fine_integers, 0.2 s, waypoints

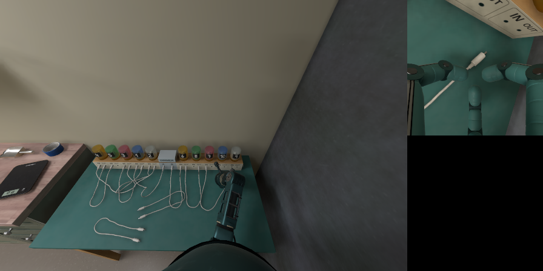R 562 8 45, 54 -19 -82, 8 -96 27, 22, tips 0 -19 137, 17 10 136, -17 10 136. Base. Head 17 43. Camera 110 25 801, 70 22 -68, 30 -96 0
56220,830,4510,27734,2223,8043,2183,0,-1919,13663,1668,963,13633,-1662,959,13633,0,0,0,3000,7480

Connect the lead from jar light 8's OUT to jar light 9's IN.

56220,830,4510,27486,2413,8121,2180,0,-1936,13676,1664,930,13690,-1659,927,13691,75,0,3,2977,7480
